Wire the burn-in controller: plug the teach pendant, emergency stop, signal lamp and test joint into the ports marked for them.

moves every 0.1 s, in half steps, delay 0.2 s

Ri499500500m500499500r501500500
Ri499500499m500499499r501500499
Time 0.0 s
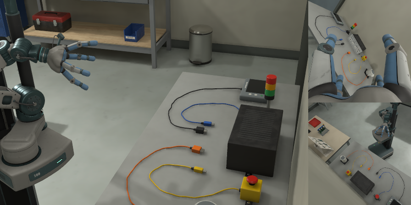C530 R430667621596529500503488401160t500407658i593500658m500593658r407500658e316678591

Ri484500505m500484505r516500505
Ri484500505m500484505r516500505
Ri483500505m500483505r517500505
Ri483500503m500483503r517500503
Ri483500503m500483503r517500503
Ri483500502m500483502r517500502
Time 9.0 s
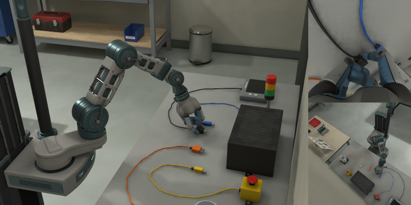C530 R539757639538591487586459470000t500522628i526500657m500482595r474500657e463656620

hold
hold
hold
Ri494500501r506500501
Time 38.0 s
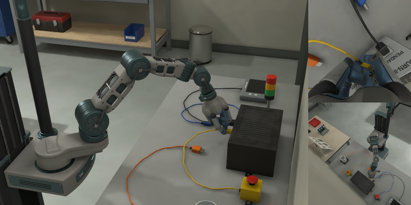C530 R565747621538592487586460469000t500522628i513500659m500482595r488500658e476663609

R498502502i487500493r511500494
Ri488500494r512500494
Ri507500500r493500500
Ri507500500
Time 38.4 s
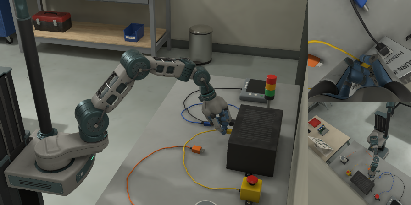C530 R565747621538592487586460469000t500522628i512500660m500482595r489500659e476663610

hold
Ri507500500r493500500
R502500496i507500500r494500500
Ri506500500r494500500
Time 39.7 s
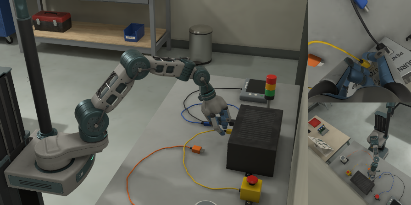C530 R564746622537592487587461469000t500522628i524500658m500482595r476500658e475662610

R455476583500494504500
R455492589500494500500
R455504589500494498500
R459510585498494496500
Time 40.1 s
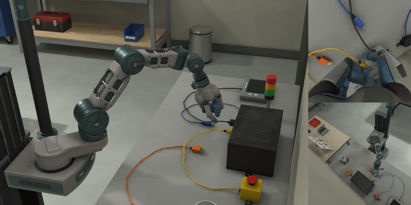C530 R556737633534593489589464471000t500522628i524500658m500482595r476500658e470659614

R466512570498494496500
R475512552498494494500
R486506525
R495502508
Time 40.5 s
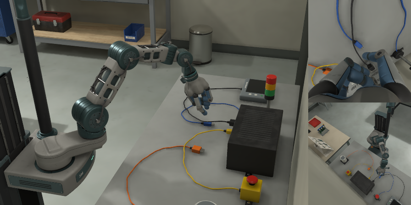C530 R547739651537592490589462476000t500522628i524500658m500482595r476500658e464659623

hold
hold
hold
R506514508
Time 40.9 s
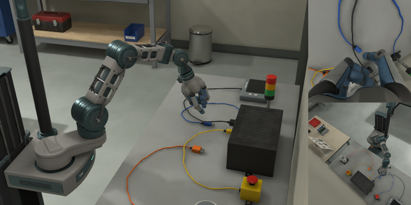C530 R545740654539592490589460477000t500522628i524500658m500482595r476500658e463658625

R515528515
R519544519
R517550519
R511546513
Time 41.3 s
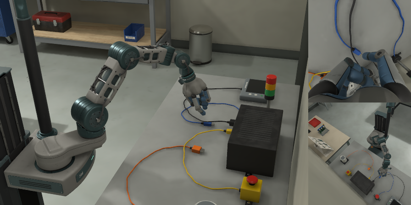C530 R547744656539592490589460477000t500522628i524500658m500482595r476500658e464661627

R504538504
R497522490
R495508480
R493504476
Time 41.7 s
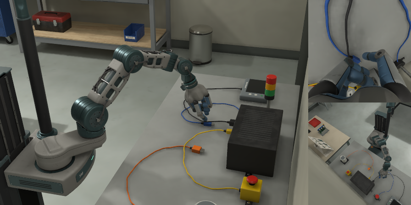C530 R549753658539592490589460477000t500522628i524500658m500482595r476500658e468666630

R493506476
R495514484
R500516494
R500514500
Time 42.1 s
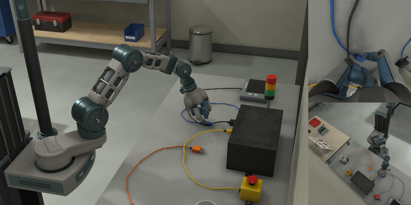C530 R548754653539592490589460477000t500522628i524500658m500482595r476500657e468664627

R500510500
R498508500
R500508500
hold
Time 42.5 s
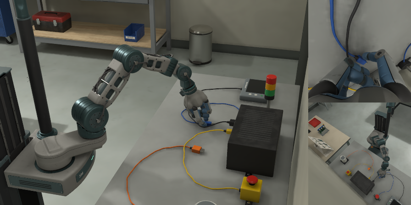C530 R548757653539592490589460477000t500522628i524500658m500482595r476500657e468664627

hold
hold
Ri494500501r506500501
hold
Ri494500500r506500500
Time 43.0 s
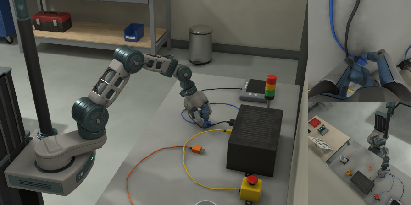C530 R548758653539592490589460477000t500522628i524500658m500482595r476500657e469665627

Ri493500500r507500500
Ri493500499r507500499
Ri492500499r507500499
Ri491500498r508500499
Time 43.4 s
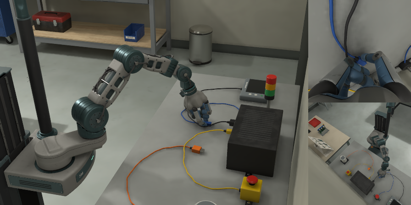C530 R548758653539592490589460477000t500522628i518500658m500482595r482500658e469665627

Ri490500497r509500498
Ri488500495r510500497
Ri485500493r514500494
Rr515500493
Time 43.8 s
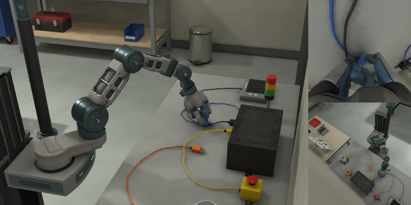C530 R548757653539592490589460477000t500522628i516500660m500482595r484500660e469665627

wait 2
R500478494
R501452488
R503428478500502500500
R504418468
R505426452500504502500
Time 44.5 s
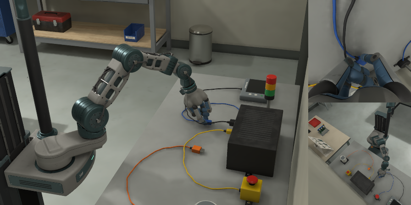C530 R548753652539592490589460477000t500522628i516500660m500482595r484500660e467663626

R504444432502504504500
R505470416502504504500
R502488406500504504500
R502496406500504502500
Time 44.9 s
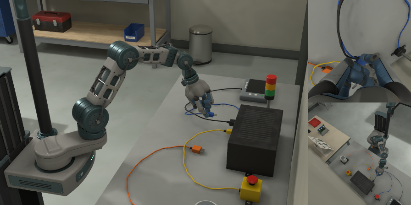C530 R549738643538592490589461475000t500522628i516500660m500482595r484500660e464656618

R502500406500504502500
R506506405500504504500
R510512409500504504500
R518524427500506504500
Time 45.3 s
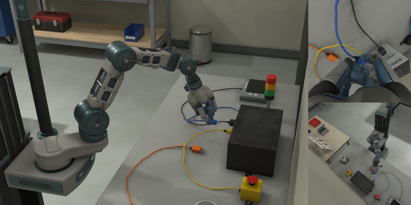C530 R550737623536593489588462472000t500522628i516500660m500482595r484500660e463652607

R523536447
R526538468
R521530483502502500500
R512516495
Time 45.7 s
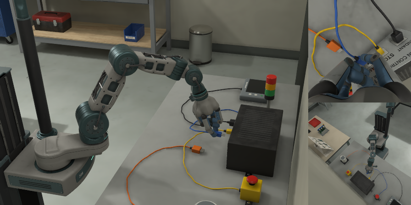C530 R554741607533594488588465470000t500522628i516500660m500482595r484500660e468653599

R502506500500500500500
R500500500
hold
hold
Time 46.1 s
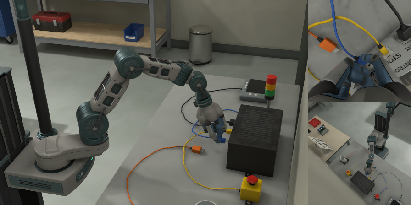C530 R557746605533594488588465469000t500522628i516500660m500482595r484500660e471656598

R506500498496498496500
R512500497494496492500
R514500497
R512500497
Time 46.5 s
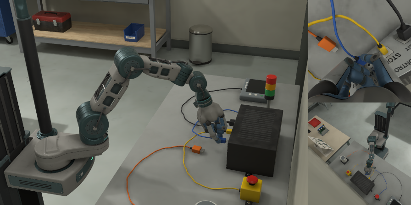C530 R558746605535593487588463470000t500522628i516500660m500482595r484500660e471656599

R514498493
R514498495
R512500495
R512500493
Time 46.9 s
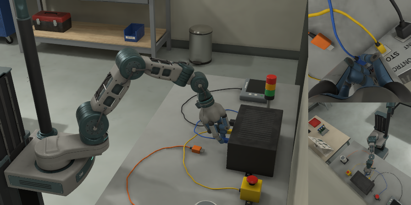C530 R560746604536592486588461471000t500522628i516500660m500482595r484500660e472657599

R510500493
R508500496
hold
hold
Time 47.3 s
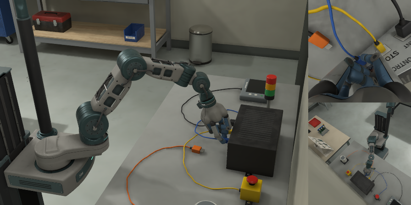C530 R562746604536592487588462472000t500522628i516500660m500482595r484500660e474658599

Ri503500500r497500500
Ri505500500r495500500
Ri506500500r494500500
Ri505500501
Ri501500500r499500500
Ri500500498r500500498
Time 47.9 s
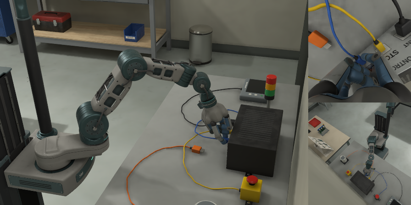C530 R562746603536592486588461471000t500522628i520500660m500482595r480500660e474658599

Ri501500498r500500498
Rr499500498
Ri501500499
Ri500500499
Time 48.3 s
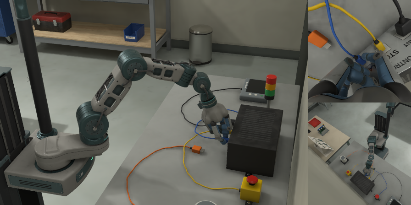C530 R562746603536592486588461471000t500522628i522500659m500482595r479500659e474658599

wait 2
R490504503500502498500
R480508507
R475508510502502498500
R476508507502502498500
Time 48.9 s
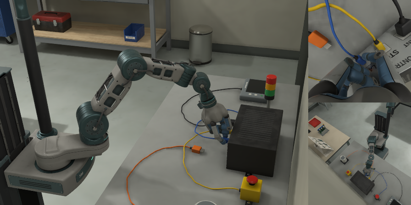C530 R562746603537592486587461471000t500522628i522500658m500482595r478500658e473658599

R484504505
hold
hold
hold
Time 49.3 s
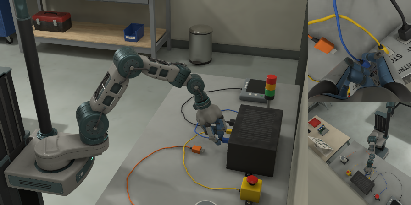C530 R557747605538592487586460470000t500522628i522500658m500482595r478500658e470655599

R500500498i494500500r506500500
hold
Ri494500500r507500500
Ri493500500r507500500
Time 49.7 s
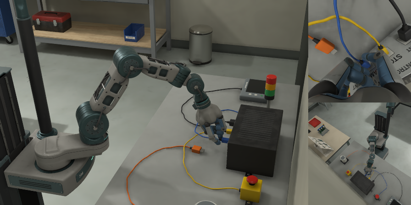C530 R557747605538592487586460470000t500522628i520500658m500482595r480500658e470655599

Ri493500500r507500500
Rr506500499
Ri494500499
Ri491500497r506500498
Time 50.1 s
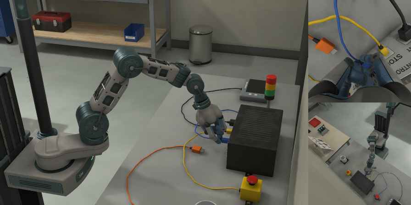C530 R557747605538592487586460470000t500522628i513500658m500482595r487500659e470655599

Ri489500496r508500497
Ri488500494r511500495
Ri487500493r513500493
Ri489500494
Ri490500494r514500492
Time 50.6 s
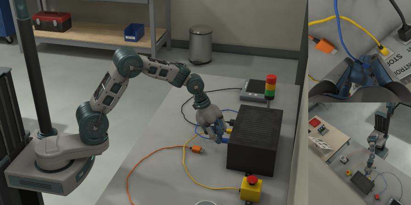C530 R557747605538592487586460470000t500522628i511500659m500482595r488500659e470655599

R504500500
R510498497
R514498495
R520496493
R521498491
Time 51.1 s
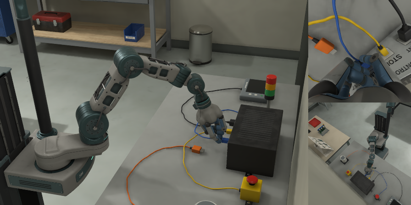C530 R558747605537592487587460470000t500522628i512500659m500482595r489500658e471656600

R523498489
R525498488i495500497r502500499
R527498486i492500496r503500499
R523500489i490500495r504500499
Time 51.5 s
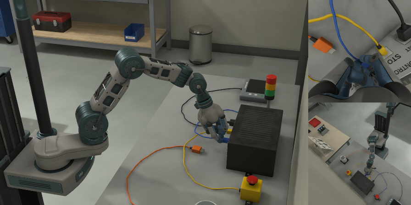C530 R559747605536592487587461470000t500522628i513500659m500482595r489500658e472657600

Ri488500494r507500498
R516500493i487500494r509500497
R506500496i487500493r511500496
R500502498
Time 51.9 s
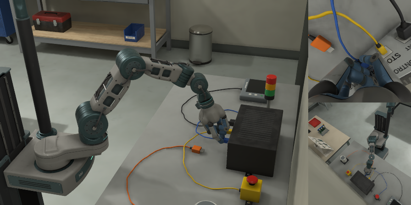C530 R560747605536592487587461470000t500522628i511500658m500482595r488500659e473657599

R496502500
R494502502i497500499r503500498
Ri494500497r503500497
R496502502i492500496r502500498
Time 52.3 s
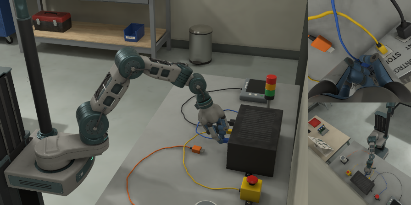C530 R559747604538592487586460469000t500522628i512500659m500482595r489500659e472656599

R496500504i488500494r503500497
Ri486500493r506500496
Ri507500500r493500500
Ri507500500
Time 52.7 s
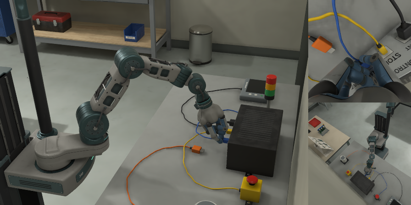C530 R559747605538592487586460469000t500522628i511500658m500482595r487500658e471656599

Rr493500500
Ri506500500r494500500
R502500496i506500500r494500500
Ri506500499r494500499
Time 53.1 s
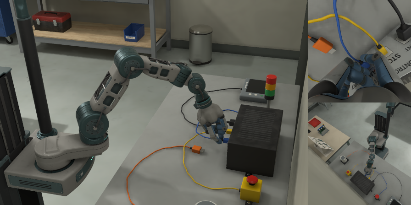C530 R558747605538592487586460470000t500522628i516500658m500482595r481500658e471656600

Ri506500499r494500499
Ri507500500r493500500
Ri508500501
hold
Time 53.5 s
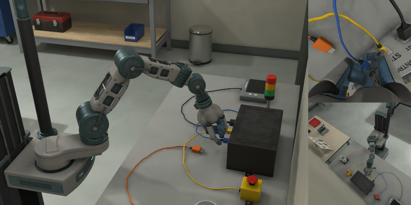C530 R559747605538592487586460470000t500522628i523500657m500482595r474500657e471656599

Ri504500500r498500500
hold
hold
R488476503502500502500
R474454506502502506500
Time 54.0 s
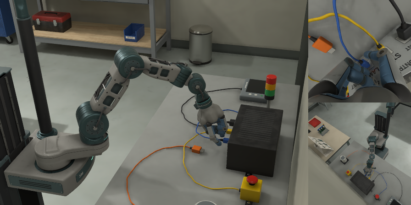C530 R559747605538592487586460470000t500522628i530500658m500482595r470500658e471656599

R444448507502504506500
R420460509502508506500
R402480506500510504500
R402498504500510502500
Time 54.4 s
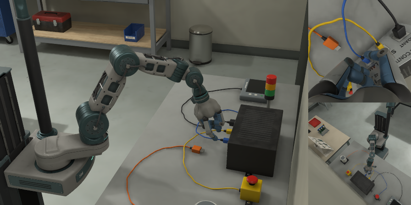C530 R553740606535593487587463468000t500522628i530500657m500482595r469500658e465652598

R416510503498510498500
R438514502498510496500
R466510500
R488504501
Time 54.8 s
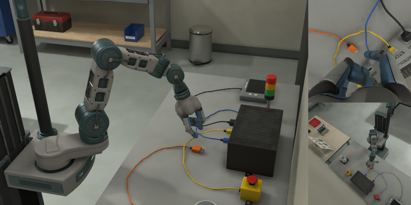C530 R534738606534593485585463462000t500522628i530500657m500482595r469500658e450645597

hold
R500500500
hold
R502510498
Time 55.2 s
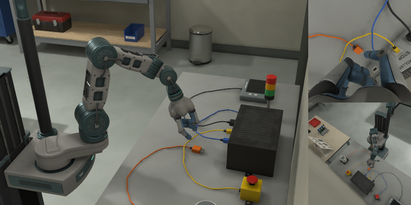C530 R529739607535592484583461460000t500522628i530500657m500482595r469500658e447644597

R504528498
R506546496
R508556496
R508554496
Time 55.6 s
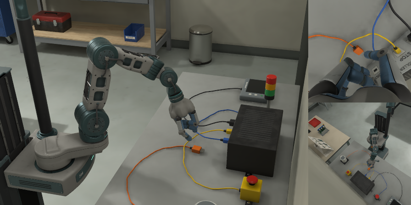C530 R529742606535592484583462460000t500522628i530500657m500482595r469500658e449645598

R506548498
R504538498
R502528498
R502518498
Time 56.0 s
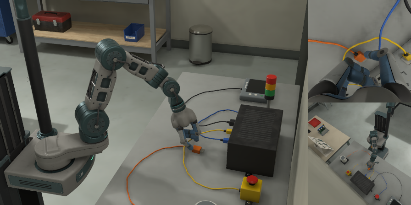C530 R531753606535592484583462460000t500522628i530500657m500482595r469500658e456647600

hold
hold
hold
Ri494500501r506500501
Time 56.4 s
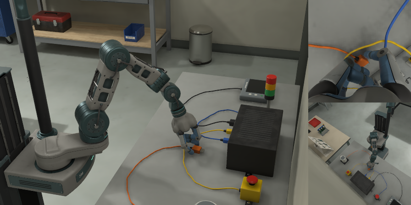C530 R532758605535592484583462460000t500522628i530500657m500482595r469500658e458649601

hold
Ri494500501r506500501
Ri492500499r509500499
Ri493500499
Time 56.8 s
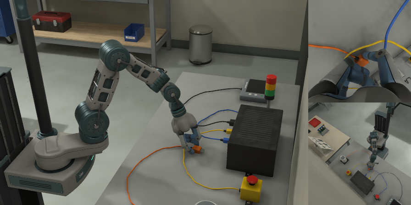C530 R532757605535592484583462460000t500522628i526500658m500482595r474500659e458649601

Ri494500499r507500499
Ri491500498r510500497
Ri490500498r512500496
Ri489500497r514500495
Ri487500495r515500493
Ri485500493
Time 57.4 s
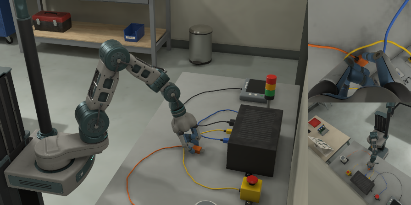C530 R532757605535592484583462460000t500522628i522500660m500482595r478500659e458649601

hold
hold
R502480498
R504454496
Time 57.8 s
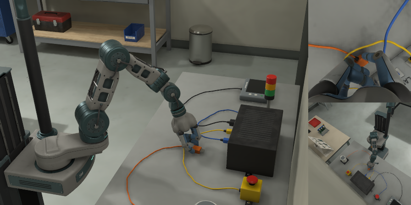C530 R532757605535592484583462460000t500522628i522500660m500482595r478500659e458649601

R507430492500498500500
R513420487500494500500
R526428472500492500500
R541442457500494500500
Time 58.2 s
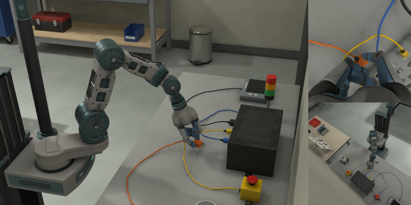C530 R533747604535592484584462461000t500522628i522500659m500482595r478500659e454647598

R553472447500494500500
R559498444500494500500
R553522451500492500500
R542536463500492498500
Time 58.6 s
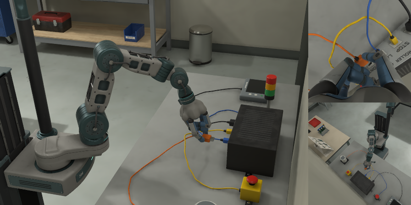C530 R542737596536592486586462465000t500522628i522500659m500482595r478500659e454646593

R527538480
R517530491500498498500
R508518498
hold
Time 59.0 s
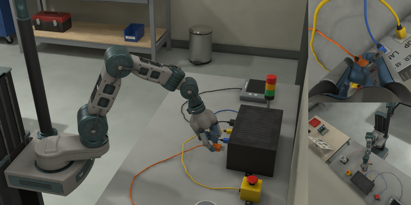C530 R550744589536592488587462469000t500522628i522500659m500482595r478500659e463649589

hold
hold
hold
R508500498500498502500
R514500495
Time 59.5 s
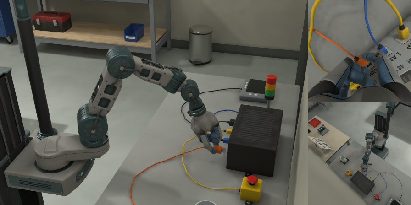C530 R551746589537592488587461469000t500522628i522500659m500482595r478500659e464650589

R516500493502498502500
R514500495
R512500495
R512500495
